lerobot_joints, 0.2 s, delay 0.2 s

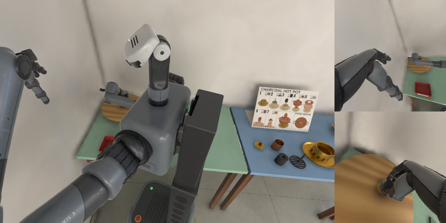R joints 10 21 -10 96 -15 -107 95, 507 -402 854, 0 -1 -100, 1 -100 1, 27, tips 17 25 123, 25 68 124, 6 68 124, -13 40 64. L joints 37 96 26 129 132 -76 32, 361 150 1381, 0 -33 -94, -77 61 -21, 96, tips 17 13 122, 29 -106 123, 6 -107 125, -18 -107 121. Torso joints 694. Base. Camera -117 413 1678, 23 -70 -68, -94 -35 5
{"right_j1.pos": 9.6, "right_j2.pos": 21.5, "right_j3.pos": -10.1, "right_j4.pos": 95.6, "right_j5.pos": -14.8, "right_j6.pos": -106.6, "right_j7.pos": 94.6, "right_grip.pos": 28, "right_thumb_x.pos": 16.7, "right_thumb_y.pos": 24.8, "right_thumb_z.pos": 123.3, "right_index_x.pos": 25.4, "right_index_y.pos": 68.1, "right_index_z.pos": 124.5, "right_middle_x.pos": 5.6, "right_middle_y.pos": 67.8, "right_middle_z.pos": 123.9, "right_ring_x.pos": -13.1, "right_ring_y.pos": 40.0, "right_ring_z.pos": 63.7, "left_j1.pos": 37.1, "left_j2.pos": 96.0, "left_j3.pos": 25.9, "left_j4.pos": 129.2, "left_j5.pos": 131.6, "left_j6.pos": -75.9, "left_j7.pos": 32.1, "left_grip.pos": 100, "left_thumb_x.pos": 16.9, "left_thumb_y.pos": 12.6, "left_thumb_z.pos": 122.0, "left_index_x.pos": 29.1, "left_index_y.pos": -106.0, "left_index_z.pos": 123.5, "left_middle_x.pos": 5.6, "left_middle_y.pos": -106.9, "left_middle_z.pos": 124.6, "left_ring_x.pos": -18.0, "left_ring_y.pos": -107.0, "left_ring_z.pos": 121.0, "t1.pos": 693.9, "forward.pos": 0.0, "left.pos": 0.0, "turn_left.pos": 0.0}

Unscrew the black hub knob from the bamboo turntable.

{"right_j1.pos": -2.1, "right_j2.pos": 33.0, "right_j3.pos": -11.0, "right_j4.pos": 108.7, "right_j5.pos": -2.4, "right_j6.pos": -84.2, "right_j7.pos": 68.4, "right_grip.pos": 12, "right_thumb_x.pos": 18.6, "right_thumb_y.pos": 44.3, "right_thumb_z.pos": 118.4, "right_index_x.pos": 24.5, "right_index_y.pos": 58.2, "right_index_z.pos": 122.5, "right_middle_x.pos": 5.6, "right_middle_y.pos": 58.8, "right_middle_z.pos": 121.0, "right_ring_x.pos": -13.2, "right_ring_y.pos": 40.0, "right_ring_z.pos": 58.9, "left_j1.pos": 37.1, "left_j2.pos": 96.0, "left_j3.pos": 25.7, "left_j4.pos": 129.2, "left_j5.pos": 131.6, "left_j6.pos": -75.8, "left_j7.pos": 32.0, "left_grip.pos": 100, "left_thumb_x.pos": 16.8, "left_thumb_y.pos": 12.6, "left_thumb_z.pos": 122.0, "left_index_x.pos": 29.1, "left_index_y.pos": -106.0, "left_index_z.pos": 123.5, "left_middle_x.pos": 5.6, "left_middle_y.pos": -106.9, "left_middle_z.pos": 124.6, "left_ring_x.pos": -18.0, "left_ring_y.pos": -107.0, "left_ring_z.pos": 121.0, "t1.pos": 694.5, "forward.pos": 0.0, "left.pos": 0.0, "turn_left.pos": 0.0}
